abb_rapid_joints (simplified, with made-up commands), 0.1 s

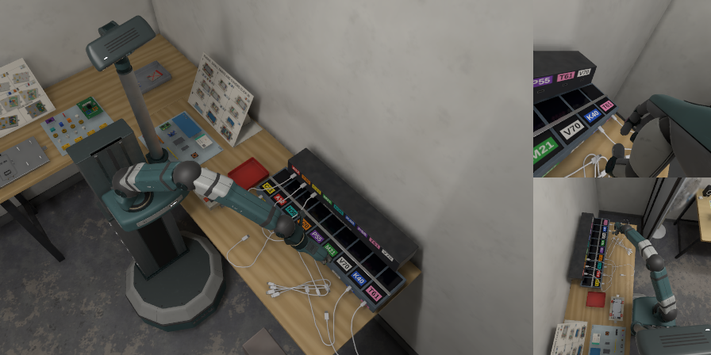R joints -30 51 67 22 21, 694 396 223, -4 23 -97, 97 23 1, 8, tips 18 31 106, 18 64 108, 6 44 74. Torso joints 711. Base. Camera 1123 -144 1703, -46 34 -82, 63 78 -3
MoveAbsJ [-30.0,51.4,66.9,22.2,21.2], v10, fine, tool0;
g_MoveTo 7.8;
Set_thumb [17.7,30.9,106.2];
Set_index [18.2,63.8,108.3];
Set_middle [6.4,43.5,74.0];
Set_torso [710.6];
Set_base [0.0,0.0,0.0];

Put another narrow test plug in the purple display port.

MoveAbsJ [-32.0,51.4,74.5,15.2,19.9], v400, fine, tool0;
g_MoveTo 8.0;
Set_thumb [17.6,30.7,106.1];
Set_index [18.2,63.3,108.2];
Set_middle [6.3,43.9,74.6];
